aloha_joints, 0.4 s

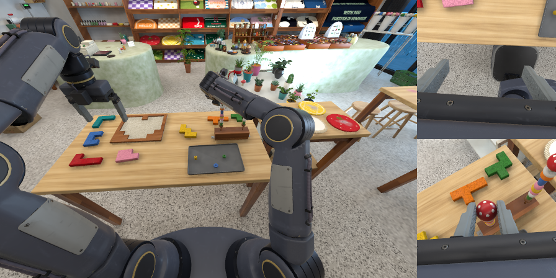R joints -23 48 10 55 -65 66 -112, 698 -80 277, 64 -30 -71, -42 -91 0, 30. L joints -7 12 -8 61 -19 105 -7, 433 342 377, 0 0 -100, 0 -100 0, 110. Torso joints 455. Camera 53 0 670, 69 -1 -73, -1 -100 0
[-0.114, 0.214, -0.140, 1.069, -0.333, 1.837, -0.114, 1.00, -0.399, 0.844, 0.169, 0.967, -1.142, 1.159, -1.948, 0.27, 0.455]

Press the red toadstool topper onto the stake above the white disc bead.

[-0.114, 0.214, -0.140, 1.069, -0.333, 1.837, -0.114, 1.00, -0.397, 0.844, 0.166, 0.980, -1.145, 1.149, -1.938, 0.18, 0.455]
